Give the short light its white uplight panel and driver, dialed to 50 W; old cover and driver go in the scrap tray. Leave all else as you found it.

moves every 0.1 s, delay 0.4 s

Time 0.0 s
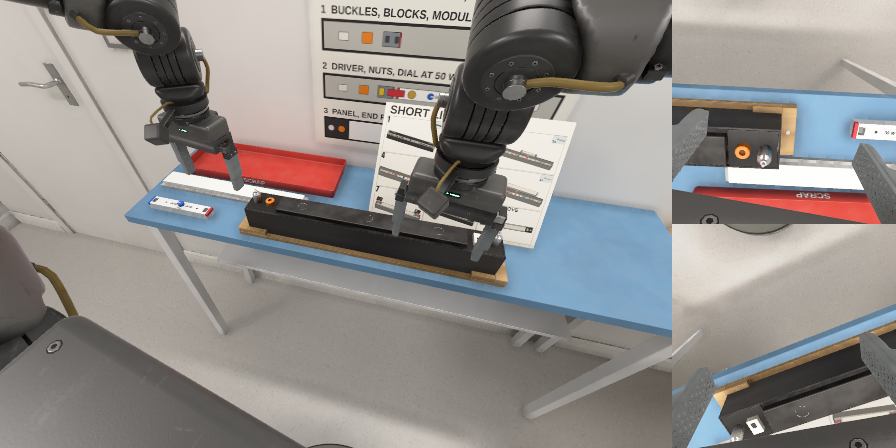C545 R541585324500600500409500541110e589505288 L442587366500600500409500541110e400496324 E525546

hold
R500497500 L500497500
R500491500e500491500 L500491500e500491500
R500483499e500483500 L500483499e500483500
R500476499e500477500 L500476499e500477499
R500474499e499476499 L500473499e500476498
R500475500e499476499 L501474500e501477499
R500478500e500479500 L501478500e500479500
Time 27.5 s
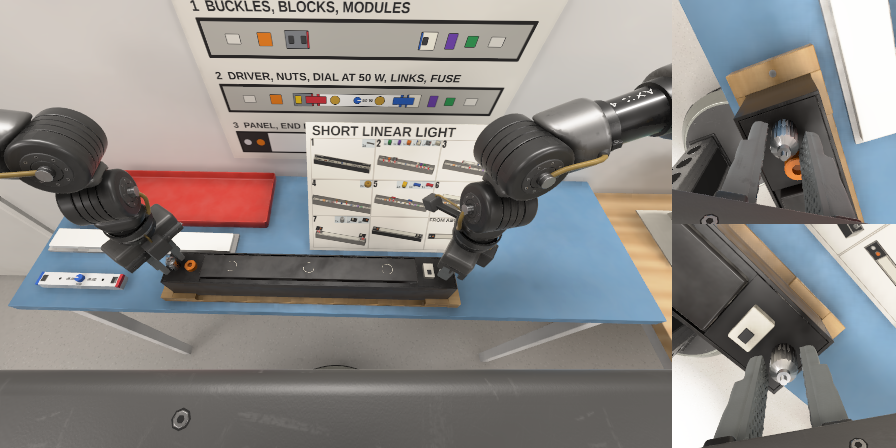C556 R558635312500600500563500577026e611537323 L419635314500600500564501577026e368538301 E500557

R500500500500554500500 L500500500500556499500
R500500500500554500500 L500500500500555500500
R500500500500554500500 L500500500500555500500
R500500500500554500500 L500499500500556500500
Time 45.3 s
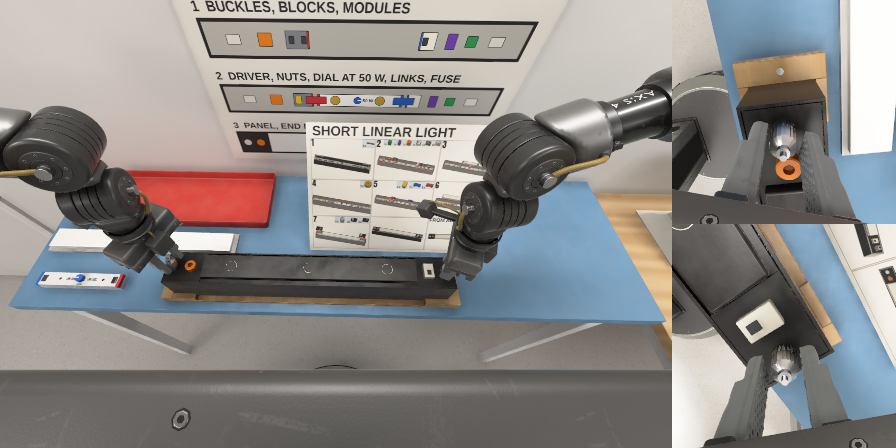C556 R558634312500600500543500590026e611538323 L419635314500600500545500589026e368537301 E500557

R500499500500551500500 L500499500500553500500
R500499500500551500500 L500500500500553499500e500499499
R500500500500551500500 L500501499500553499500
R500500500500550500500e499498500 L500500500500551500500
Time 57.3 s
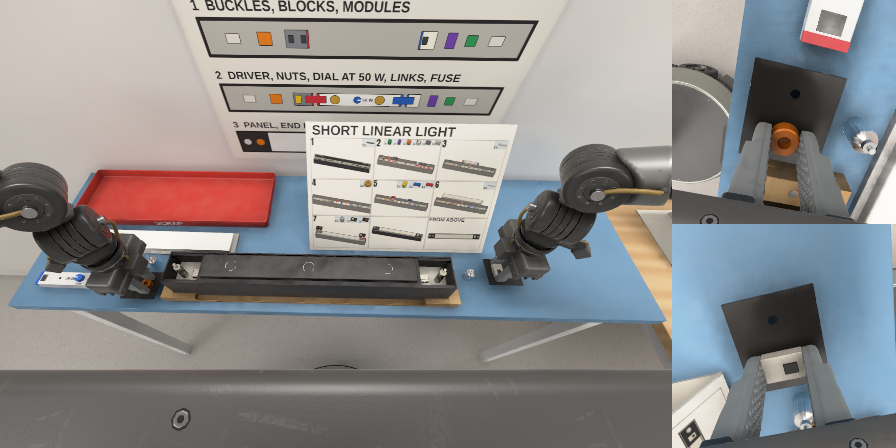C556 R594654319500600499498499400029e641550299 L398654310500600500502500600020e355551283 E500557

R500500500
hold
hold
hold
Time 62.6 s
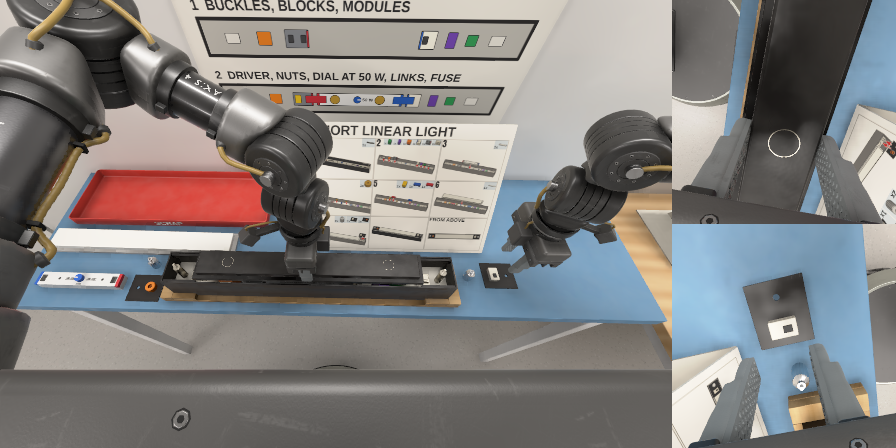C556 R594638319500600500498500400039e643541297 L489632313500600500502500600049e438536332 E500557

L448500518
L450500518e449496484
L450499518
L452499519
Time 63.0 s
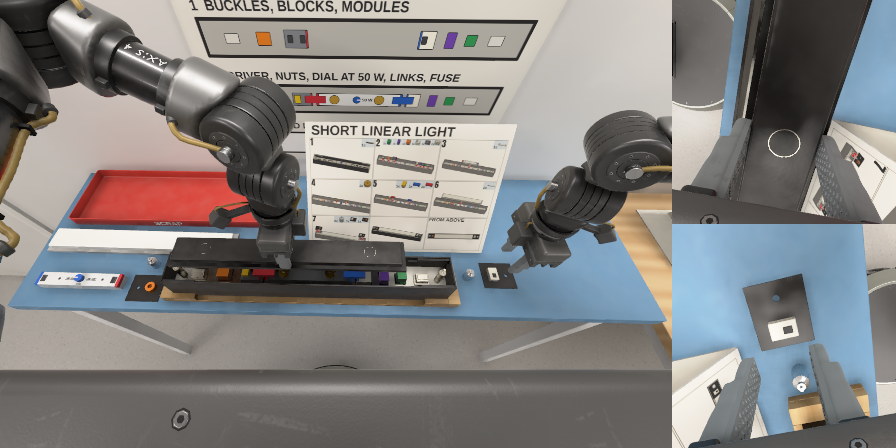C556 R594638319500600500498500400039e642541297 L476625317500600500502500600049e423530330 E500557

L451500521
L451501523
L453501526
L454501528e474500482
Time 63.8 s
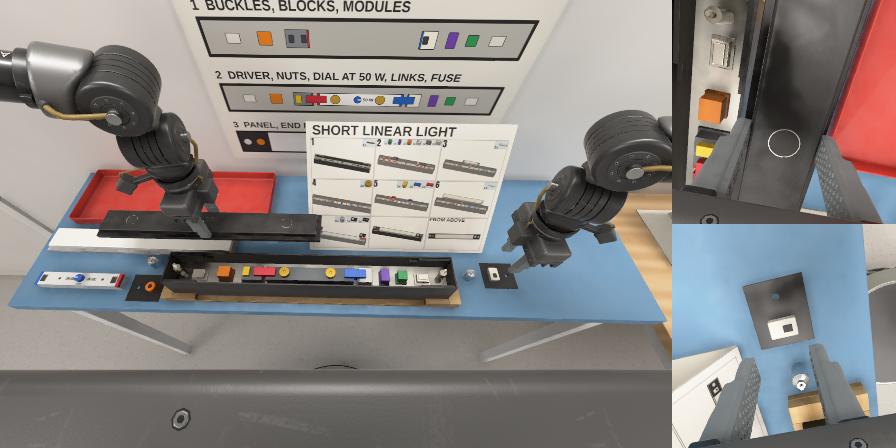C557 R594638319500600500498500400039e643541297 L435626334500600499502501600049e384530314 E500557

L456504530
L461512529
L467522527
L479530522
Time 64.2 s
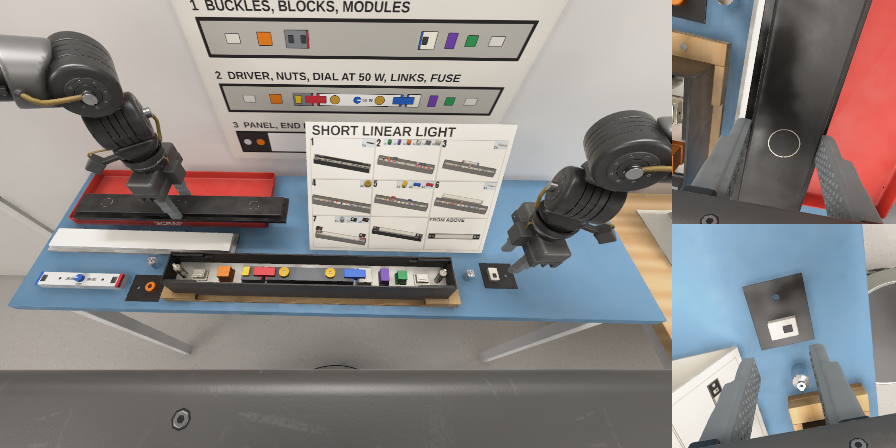C556 R594638319500600500498500400039e643541297 L416627346500600499502501600049e377531308 E500557

L490534515e512519512
L498529509
L501518505
L502509501
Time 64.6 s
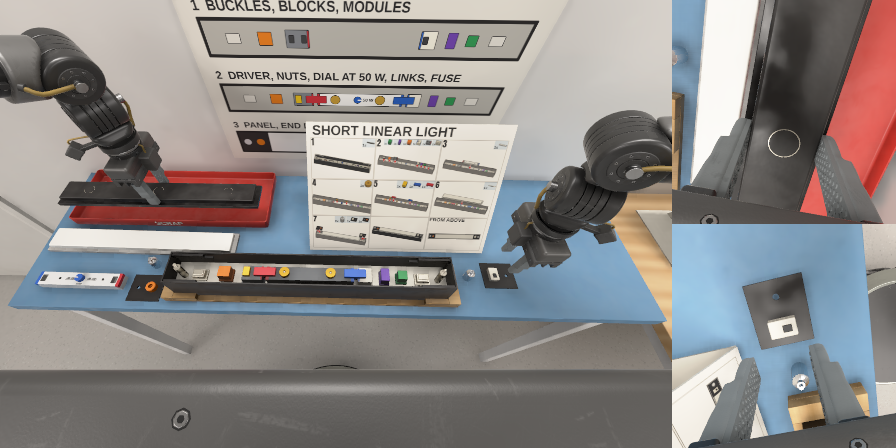C556 R594638319500600500498500400039e643541297 L399632358501600499502501600049e376536309 E500557

hold
hold
hold
L500507500
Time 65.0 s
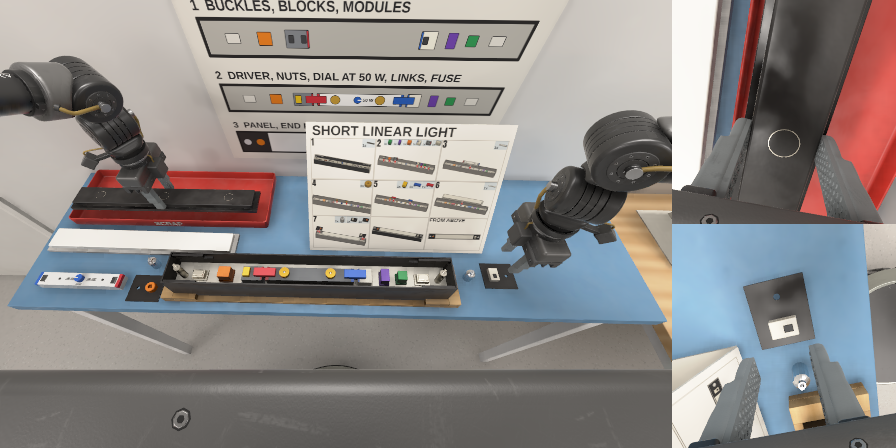C557 R594638319500600500498500400039e643541297 L396644363500600499502501600049e381543313 E500557

L500515500
L500519500
L500518500501499500500
L501514500
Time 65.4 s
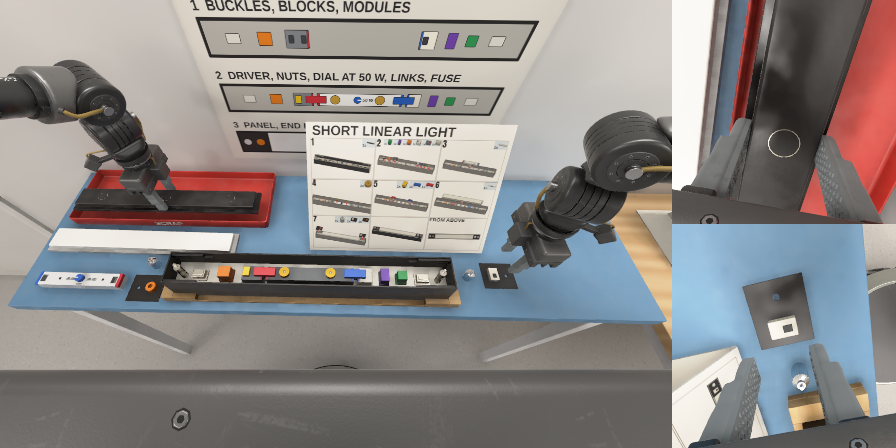C557 R594638319500600500498500400039e643541297 L396645363500600500502500600049e381543313 E500557

L501510500500500500515
L500504500500500500505
L500501499
L500500499
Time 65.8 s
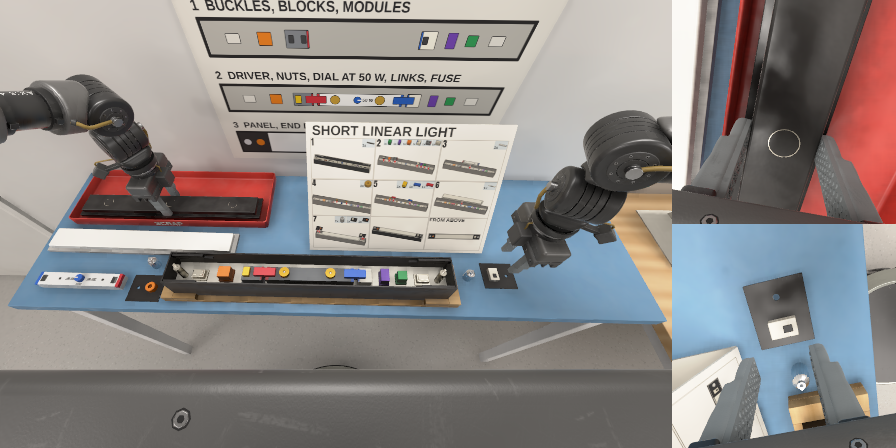C557 R594638319500600500498500400039e643541297 L396652363500600500501500600049e382548314 E500557

hold
hold
hold
hold
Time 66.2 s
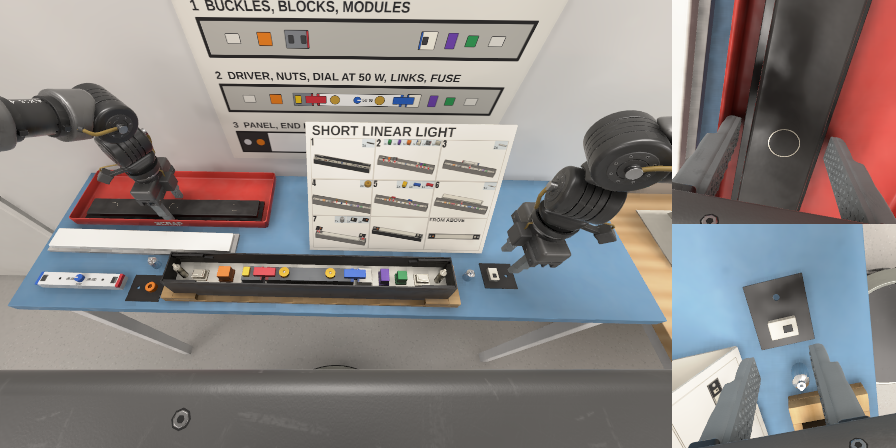C557 R594638319500600500498500400039e643541297 L396655363500600500501500600063e382550314 E500557

R500493500 L500491500
R499485499 L500482499
R496475499e499483499 L500470494
R490471499500500500492e497479502 L500462487
R475476498e484482516 L499454483
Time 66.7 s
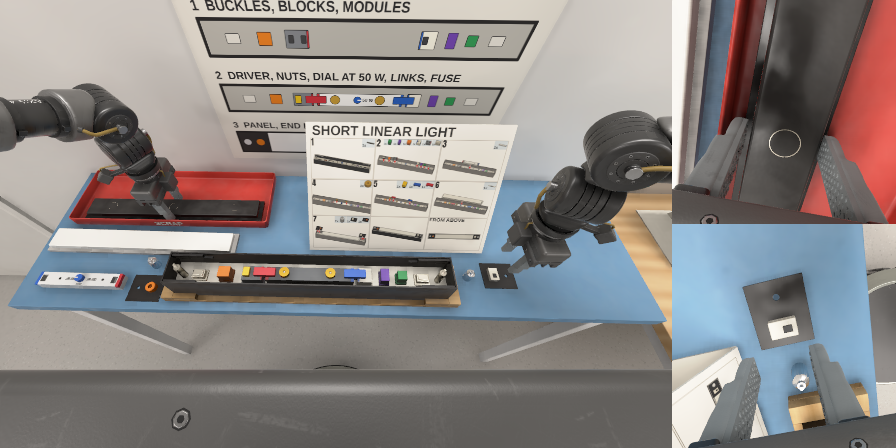C557 R594637319500600500498500400039e643541297 L396654363500600500501500600054e382549314 E500557

R461486497e473488529 L501453478500500500477e482468481
R453494497e464492537 L513460474
R451499497e459495538 L527472471
R451500497e457496536 L540485471
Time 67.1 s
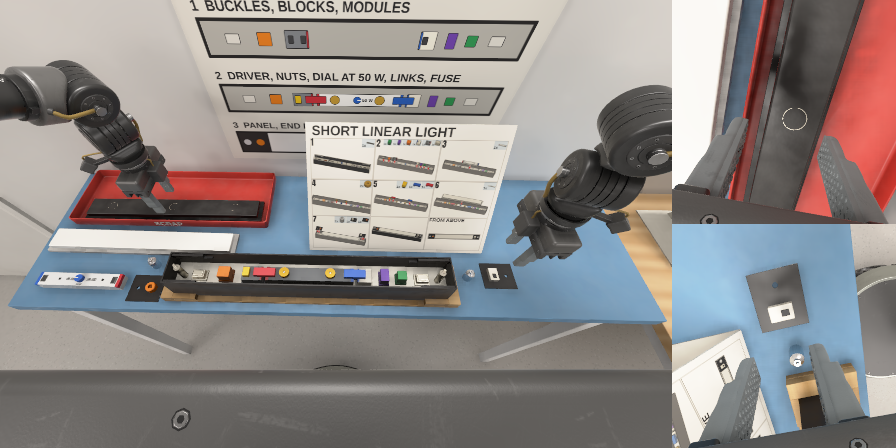C556 R591628318500600500498500400038e642535297 L396641360500600500501500600054e378542311 E500557

R452501497e453497534 L546494471
R452500497e451498531 L550499470
R452500497e450498527 L549501471
R451500496e449499523 L549501470
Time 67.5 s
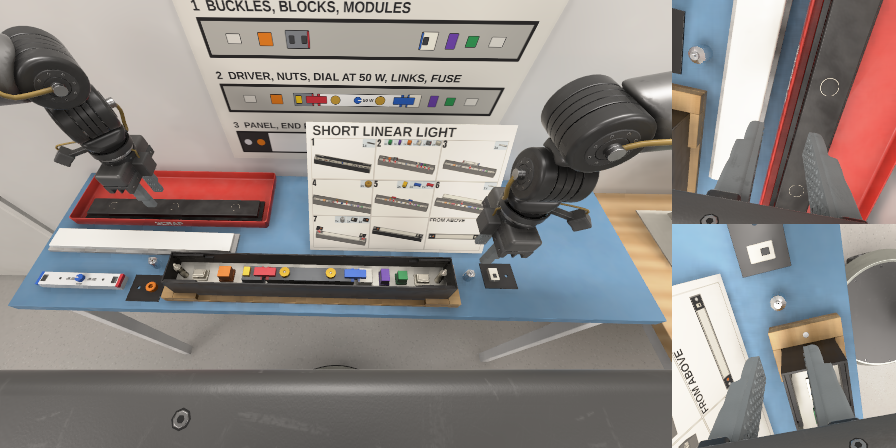C556 R572625317501600500498500400031e629531311 L404626349500600501501499600031e372531304 E500557

R451500496e447499519 L549500470
R452500497 L549500471
R452499497 L551500471
R453500497 L550500471
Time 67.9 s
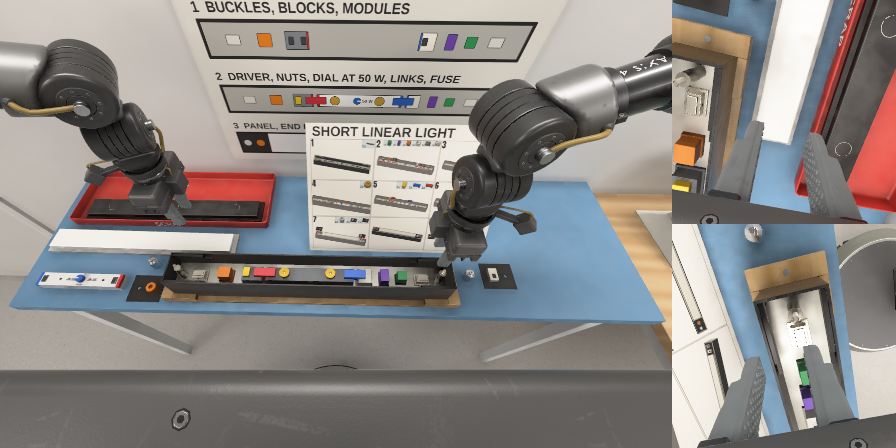C556 R548626315501600500498500400031e601530326 L427626335499600501501499600031e379530310 E500557

R453501497 L548501471e546499524
R458504497 L544503474e547499521
R466507497 L538506478
R479510498 L526510484
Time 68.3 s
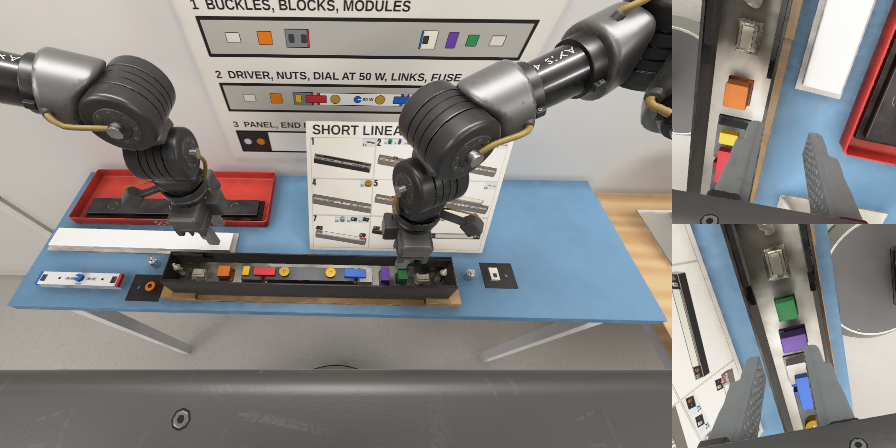C556 R531625314501600500498500400031e585530331 L445625325500600501501499600031e389529317 E500557

R490510500 L514511492
R497507500 L506508497
hold
hold
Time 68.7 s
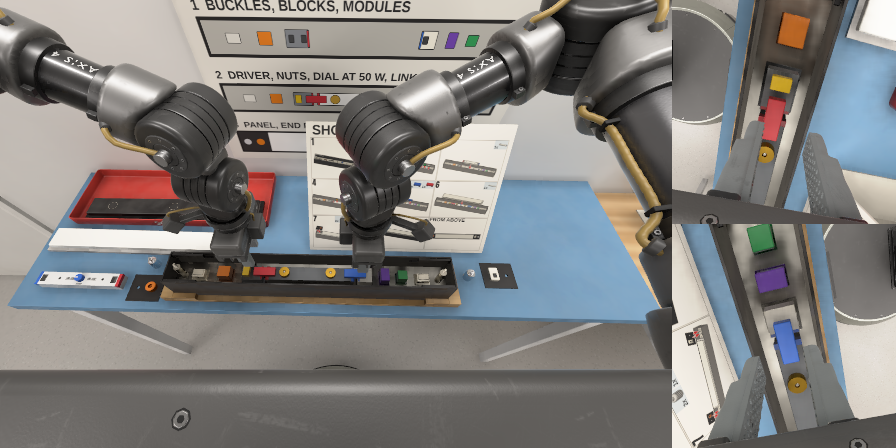C556 R514627313501600499498499400031e566532332 L463627315500600501501499600031e409530326 E500557

hold
hold
R500506500 L500505500
R500512500 L500512500
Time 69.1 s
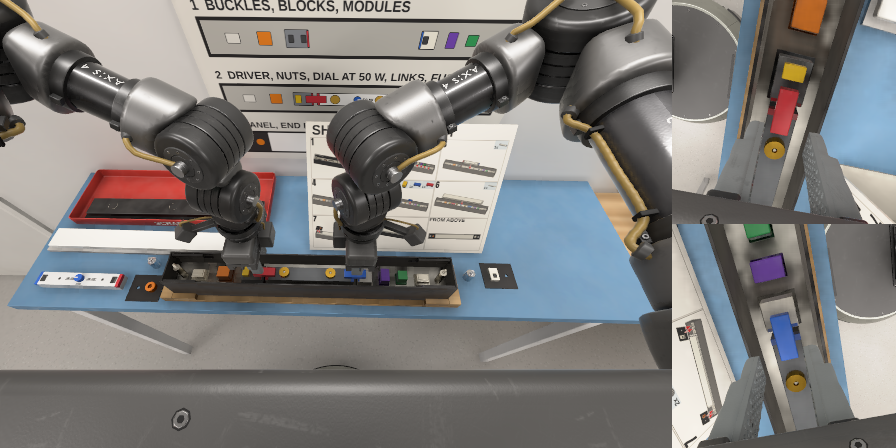C557 R513630313500600500498500400031e564535332 L465630313500600500501500600031e414533328 E500557

R500519500 L499520500
R500523500 L499524500
R500522500e497516501 L500522500
R500518499e498512501 L501517500
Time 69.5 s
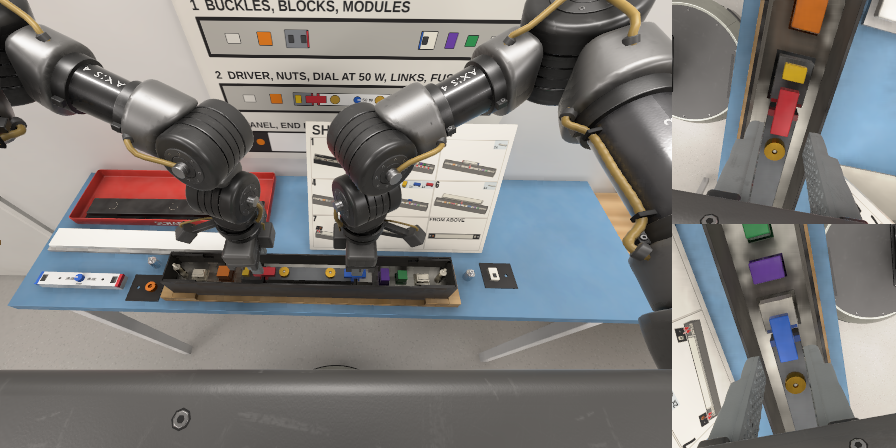C556 R513631313500600500498500400031e564536333 L465631313500600500501500600031e413534328 E500557

R500513499 L500512500
R500509499 L500509499
R500505500 L500505499
L500502500
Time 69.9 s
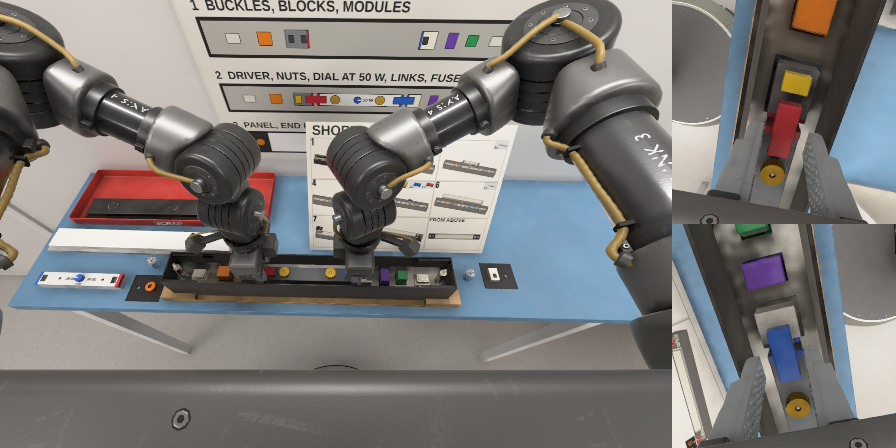C557 R513641312500600499498499400031e562544333 L465641313500600500501500600031e414544329 E500557

hold
R500499500500499500478 L500500500500500500478
hold
R500500500
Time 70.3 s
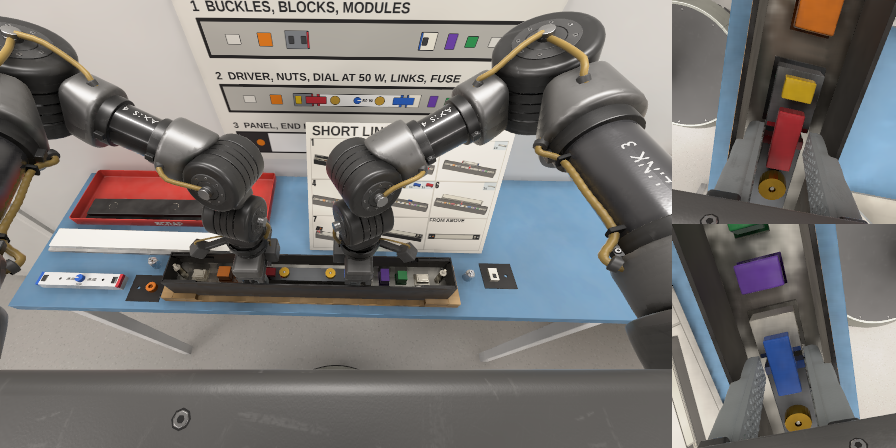C556 R513644312500600500498500400031e562546333 L465644313500600500501500600031e414546329 E500557

hold
hold
hold
hold
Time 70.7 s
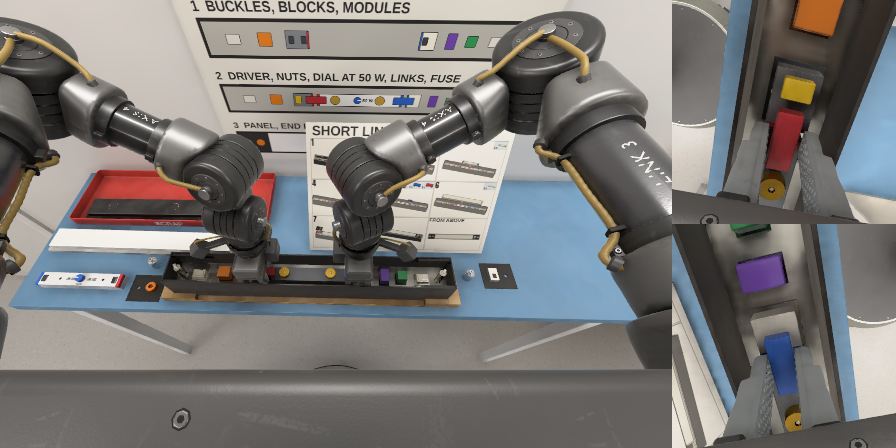C556 R513644313500600500499500400017e562546333 L465644313500600500501500600018e414546329 E500557

hold
R500495500 L500496500
R500489500 L500493500
R500482500 L500490500
R500478499 L501488499
R501477499 L500486499500500500500
R505477499 L500487499
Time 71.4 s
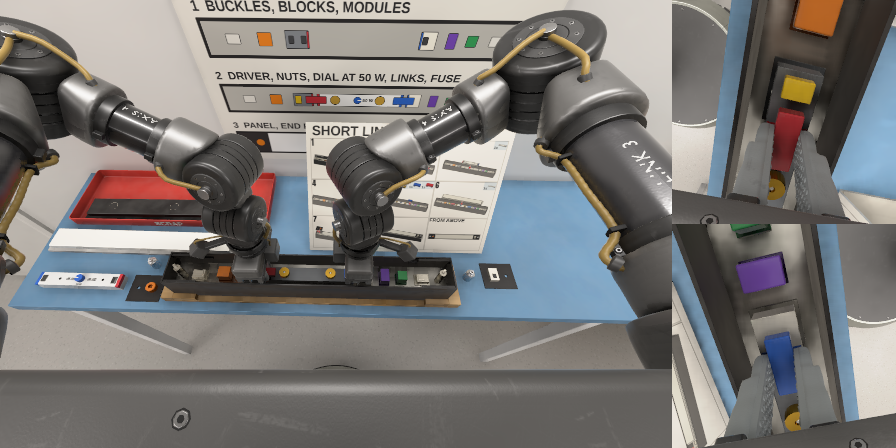C557 R513643312500600499499499400017e562546333 L465644313500600500501500600017e414546329 E500557

R518482500 L500486501
R534489500500500500500e534487498 L500485501e500483499
R547495499e547492497 L501484502
R553498499e553496494 L501484504
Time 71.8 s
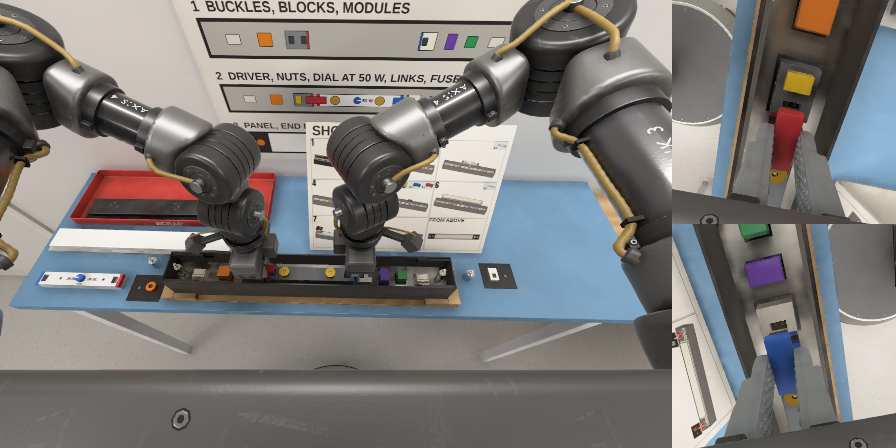C556 R513634313500600500499500400017e563540333 L465639313500600500501500600017e414542329 E500557

R554500500e557499491 L500488511
R553500501e558499487 L499493518
R553500502e558499482 L499497523
R553500502 L499500524
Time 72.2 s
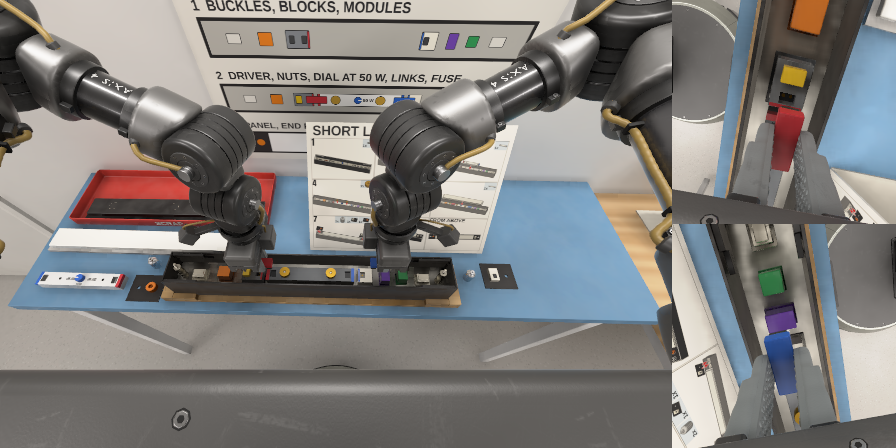C556 R528630312500600500499500400017e576534332 L465632314500600500501500600017e413536329 E500557

R554500503 L499500524
R554501503500501500500 L499500524
R549506503 L499504522
R543512503 L499509520
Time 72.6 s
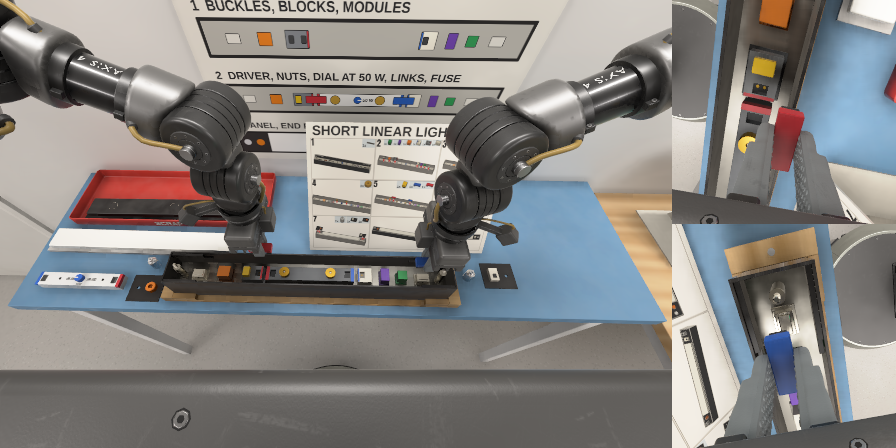C557 R553629313500600500499500400017e607534324 L465629323500600500501500600017e411532327 E500557

R535519502e529512477 L499515516
R530523502 L499520512
R532523502 L499523509
R537520502 L500522507
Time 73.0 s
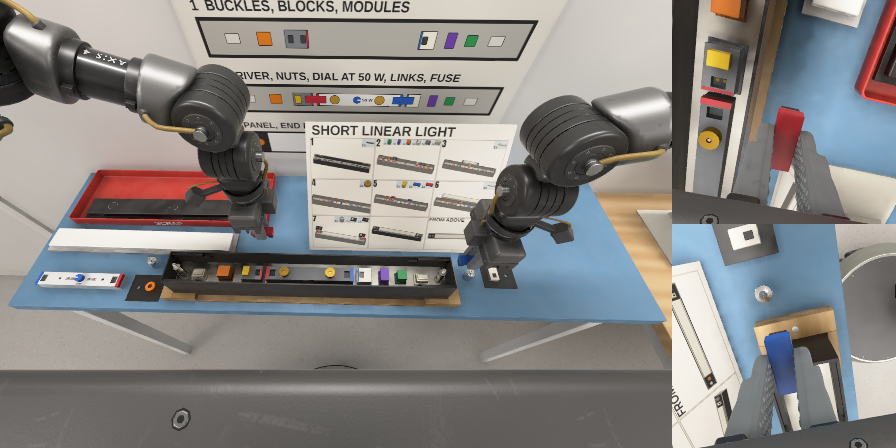C556 R572631315499600500498500400017e624535314 L464631331500600500501500600017e410533327 E500557

R544513503 L500521505
R549507503 L500521504
R552503503 L500521502
R551503503e522499464 L500520501e505511502
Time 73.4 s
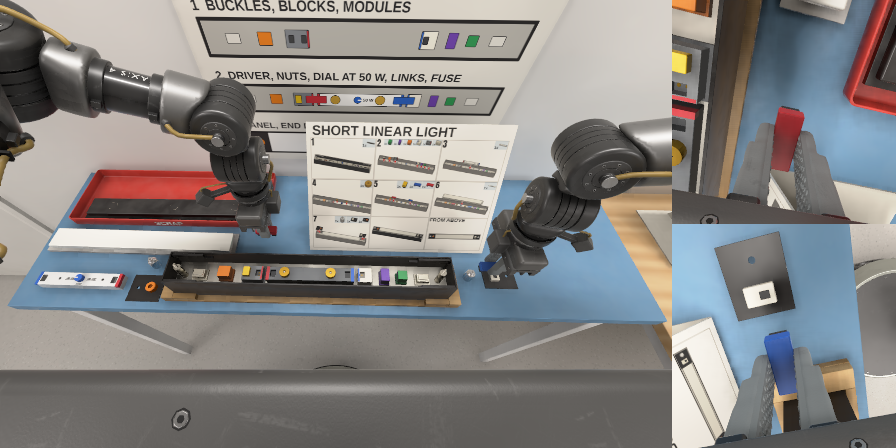C557 R586640315500600499499499400017e637542304 L464639336500600500501500600017e411539328 E500557

R539511503e514505477 L500518501
R525521502 L500516500
R512526501e501517497 L499514500
R503524501 L499510500
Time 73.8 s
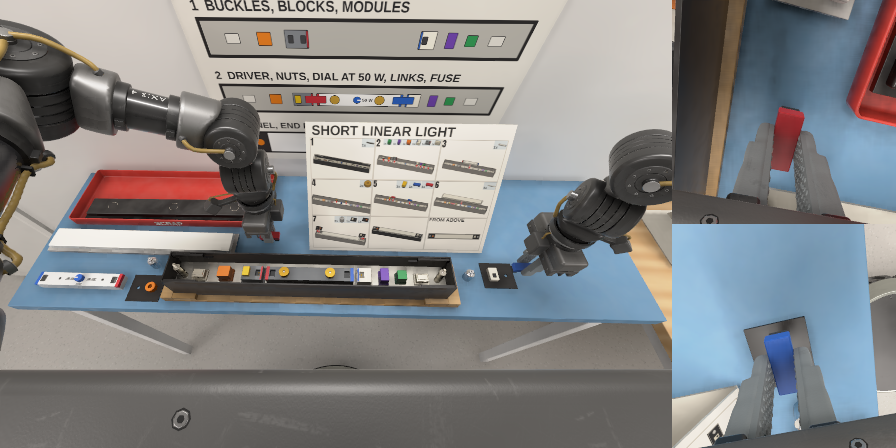C556 R606644317499600500498500400017e649545289 L464648338500600500501500600017e412546329 E500557

R500518500 L499507500
R499511500501500500515 L500505500500501500515
R500506499500500500510 L500504499500501500510
L500501499500500500500
